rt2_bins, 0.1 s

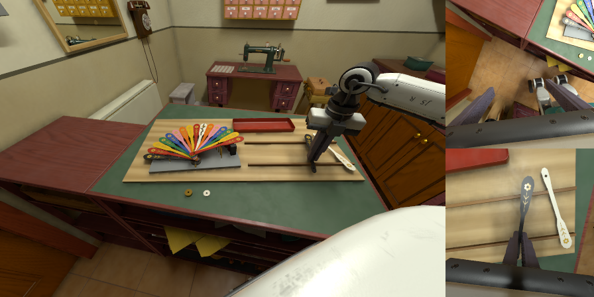R 352 -467 42, 0 0 -100, -64 -77 0, 8. L 382 308 291, 0 0 -100, 0 -100 0, 128. Base. Head -24 44. Camera 145 -33 430, 66 -29 -69, -41 -91 0

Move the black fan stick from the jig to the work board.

0 128 128 127 128 128 128 255 128 128 128 128 128 128 0 128 128 128 128 128
